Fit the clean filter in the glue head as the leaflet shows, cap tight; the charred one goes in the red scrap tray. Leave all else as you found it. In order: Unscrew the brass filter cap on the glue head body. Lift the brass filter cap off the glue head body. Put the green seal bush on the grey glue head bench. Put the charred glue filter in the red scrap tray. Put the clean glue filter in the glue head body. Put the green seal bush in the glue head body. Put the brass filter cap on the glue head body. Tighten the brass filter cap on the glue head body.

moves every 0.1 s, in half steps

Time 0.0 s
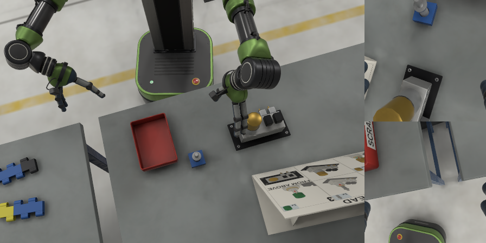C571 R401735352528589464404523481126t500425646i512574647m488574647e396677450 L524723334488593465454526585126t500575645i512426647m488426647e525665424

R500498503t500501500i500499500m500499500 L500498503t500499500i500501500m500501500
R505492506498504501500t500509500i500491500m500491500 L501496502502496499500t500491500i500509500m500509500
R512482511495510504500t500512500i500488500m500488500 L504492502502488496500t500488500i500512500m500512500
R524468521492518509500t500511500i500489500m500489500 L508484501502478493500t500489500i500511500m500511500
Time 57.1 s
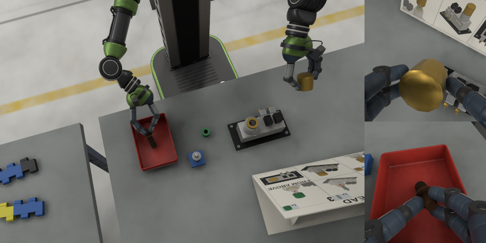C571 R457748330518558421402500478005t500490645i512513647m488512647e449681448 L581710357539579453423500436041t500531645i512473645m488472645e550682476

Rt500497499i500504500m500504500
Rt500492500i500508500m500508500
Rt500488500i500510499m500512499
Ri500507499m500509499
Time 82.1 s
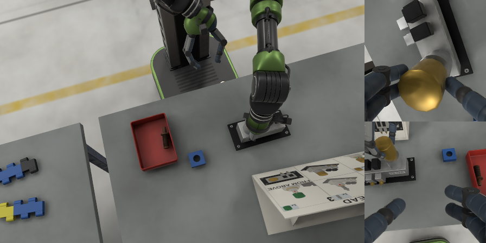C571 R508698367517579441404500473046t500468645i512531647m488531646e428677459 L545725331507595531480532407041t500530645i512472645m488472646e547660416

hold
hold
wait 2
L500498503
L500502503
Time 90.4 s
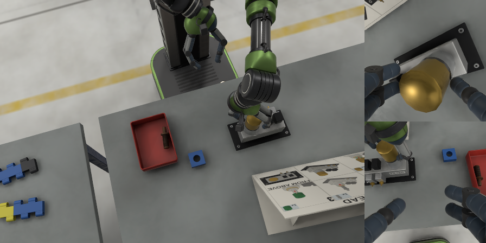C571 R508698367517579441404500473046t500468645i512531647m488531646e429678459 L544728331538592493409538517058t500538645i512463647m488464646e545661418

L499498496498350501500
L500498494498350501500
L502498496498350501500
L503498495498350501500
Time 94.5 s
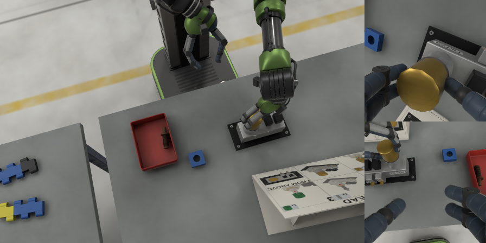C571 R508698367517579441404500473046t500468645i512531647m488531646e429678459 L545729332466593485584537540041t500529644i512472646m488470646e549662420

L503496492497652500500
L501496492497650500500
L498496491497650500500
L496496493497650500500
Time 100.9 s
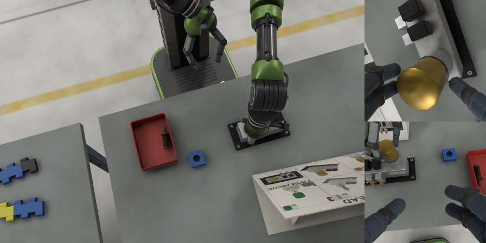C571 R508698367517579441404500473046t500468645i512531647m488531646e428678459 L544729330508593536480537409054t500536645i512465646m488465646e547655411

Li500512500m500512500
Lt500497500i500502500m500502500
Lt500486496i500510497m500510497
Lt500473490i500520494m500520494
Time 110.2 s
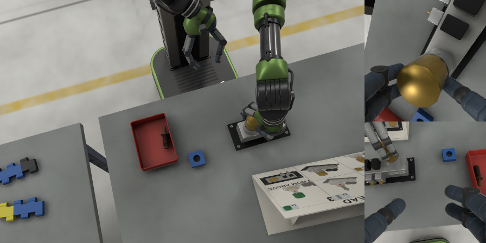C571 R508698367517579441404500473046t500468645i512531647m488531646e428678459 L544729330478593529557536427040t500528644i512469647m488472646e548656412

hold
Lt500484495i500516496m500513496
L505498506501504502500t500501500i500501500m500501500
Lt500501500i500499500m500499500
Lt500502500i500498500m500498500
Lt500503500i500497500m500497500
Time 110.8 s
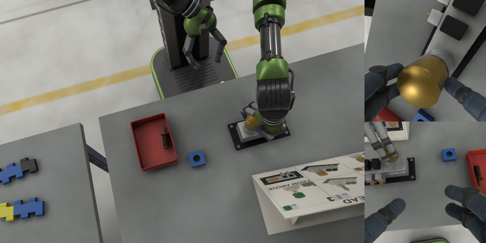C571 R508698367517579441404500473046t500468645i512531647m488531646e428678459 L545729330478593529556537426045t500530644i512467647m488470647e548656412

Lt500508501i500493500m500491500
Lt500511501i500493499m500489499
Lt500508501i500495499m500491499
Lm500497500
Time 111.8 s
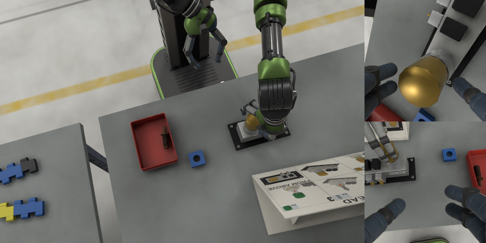C571 R508698367517579441404500473046t500468645i512531647m488531646e429678459 L545727330478593530556537426064t500541645i512460646m488460646e549656412

L500406537
L503396564
L504396590
L505408600
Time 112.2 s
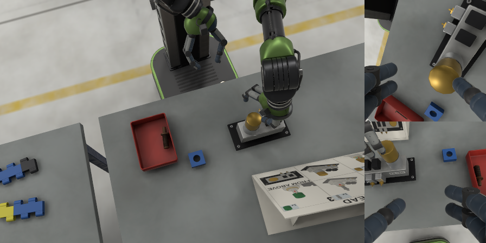C571 R508698367517579441404500473046t500468645i512531647m488531646e428678459 L545712337478593529556536426064t500541645i512460646m488460646e549663421

L504422592
L502446570
L501468541
hold
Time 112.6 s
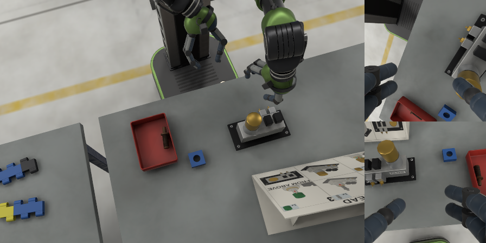C571 R508698367517579441404500473046t500468645i512531647m488531646e429678459 L546702350478593529556536426064t500541645i512460646m488460646e549669429

L501494507
hold
hold
hold
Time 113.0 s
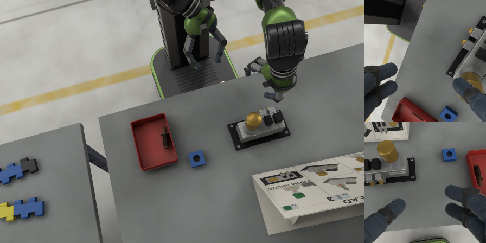C571 R508698367517579441404500473046t500468645i512531647m488531646e429678459 L546702350478593530556537426064t500541645i512460646m488460646e549669429

hold
hold
hold
hold
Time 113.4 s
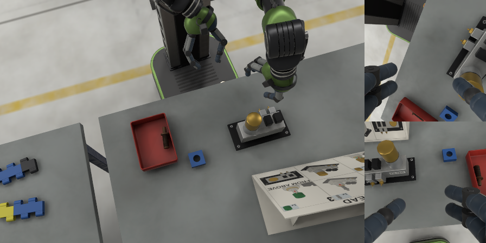C571 R508698367517579441404500473046t500468645i512531647m488531646e429678459 L546702350478593530556537426064t500541645i512460646m488460646e549669429

hold
hold
hold
hold
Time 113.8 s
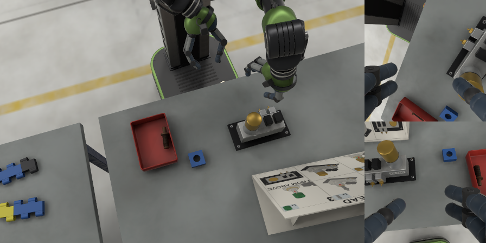C571 R508698367517579441404500473046t500468645i512531647m488531646e429678459 L546702350478593530556537426064t500541645i512460646m488460646e549669429

done
